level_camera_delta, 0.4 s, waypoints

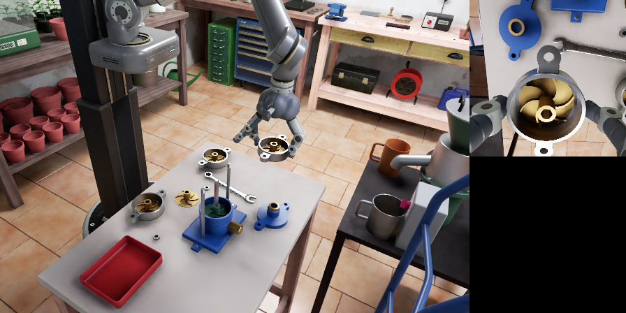R 138 532 820, 0 100 0, -86 0 51, 84, tips 0 -57 175, 30 104 173, 0 51 178, -30 100 175. Camera 713, 3 58 82, 100 -5 0

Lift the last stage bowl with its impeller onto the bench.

R527586527500500500485t500534494i500504497m500450485r500500500
